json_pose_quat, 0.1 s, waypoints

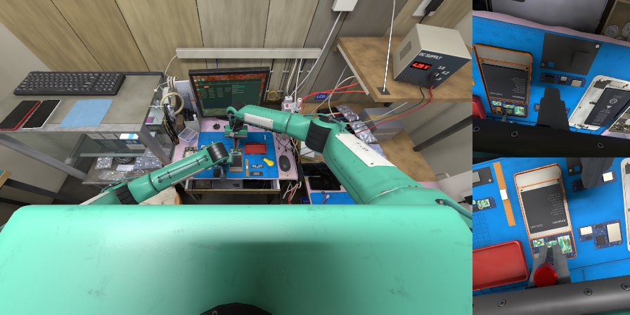R 598 2 56, -25 2 -97, 4 100 1, 6. L 507 74 42, 32 1 -95, -1 100 1, 0. Base. Head 0 60. Camera 123 1 766, 49 0 -87, 0 -100 0
{"right": {"position": [0.598, 0.002, 0.056], "rotation": [0.128, -0.017, -0.992, -0.007], "gripper": 0.006}, "left": {"position": [0.507, 0.074, 0.042], "rotation": [0.160, -0.002, 0.987, 0.005], "gripper": 0.000}, "base": [0.000, 0.000, 0.000], "head": [-0.001, 1.049]}

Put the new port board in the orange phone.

{"right": {"position": [0.598, 0.001, 0.056], "gripper": 0.000}, "left": {"position": [0.511, 0.086, 0.042], "rotation": [0.161, -0.002, 0.987, 0.005]}, "base": [0.000, -0.001, 0.000], "head": [-0.007, 1.047]}
